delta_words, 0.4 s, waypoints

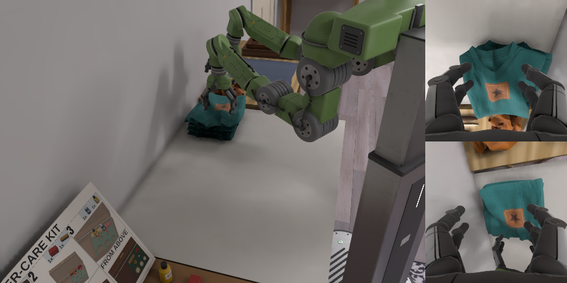R 3 711 1519, -30 95 6, 87 30 -39, 110, tips 18 -63 147, 18 63 147, -18 62 147, -18 -63 147. L -13 784 1369, -3 100 0, -95 -3 30, 87, tips 19 52 147, 18 -52 147, -18 -52 147, -18 52 147. Base. Camera 916, -3 57 82, 100 5 0

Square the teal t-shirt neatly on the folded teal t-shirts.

R right 0 open 1t500500500i500501500m500500500r500500500 L left 11 down 4 away 1 tipnear 1 tipright 5 open 7t500503500i500497500m500497500r500503500 B500500500
